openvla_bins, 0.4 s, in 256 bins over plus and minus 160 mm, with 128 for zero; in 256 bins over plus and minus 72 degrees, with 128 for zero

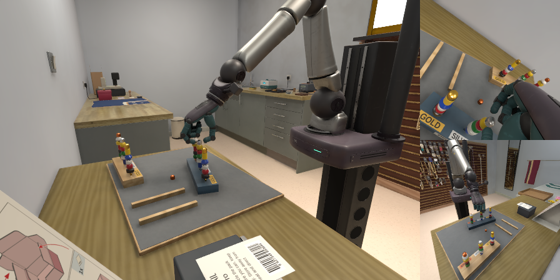R -33 14 687, 3 95 30, -97 10 -24, 12, tips 17 27 107, 17 67 108, 6 43 74, -10 40 66, -22 39 60. Base. Camera 334, -2 -96 -30

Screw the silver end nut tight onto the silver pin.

127 128 128 128 82 114 34 128 128 128 128 128 128 128 128 128 128 128 128 128 128 128 128 128 128
